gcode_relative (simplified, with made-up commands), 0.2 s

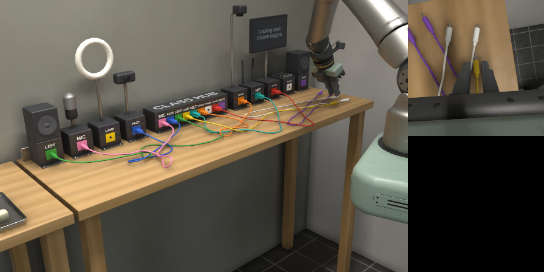R 390 -532 50, -18 -43 -88, -92 38 0, 16. Camera -73 1084 497, 50 -79 -35, -85 -53 -3

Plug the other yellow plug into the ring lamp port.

G91 G1 X0.1 Y0.3 Z-4.4
